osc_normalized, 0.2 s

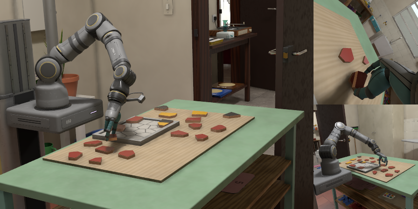R 469 -166 62, -18 -7 -98, 26 -97 2, 29, tips 13 11 104, 13 67 105, 5 38 53. Base. Camera 1462 -1458 552, -51 83 -23, 85 52 -4

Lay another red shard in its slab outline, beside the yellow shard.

[0.000, 0.003, 0.001, 0.000, 0.000, 0.000, 0.66, 0.000, 0.000, 0.000, 0.000, 0.000, 0.000, 0.000, 0.000, 0.000, 0.007, 0.376, 0.000]
